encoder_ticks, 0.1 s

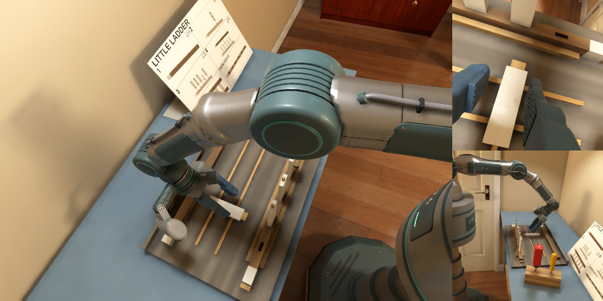R joints -24 85 51 5 81 6, 531 250 80, -57 -16 -81, -27 96 0, 46. Torso joints 415. Base. Camera 301 381 800, 41 -32 -85, -75 -66 -11
1772,3010,2623,2107,2967,2116,46,415,0,0,2048

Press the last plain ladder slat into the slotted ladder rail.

1773,3010,2624,2109,2965,2113,46,415,0,0,2048
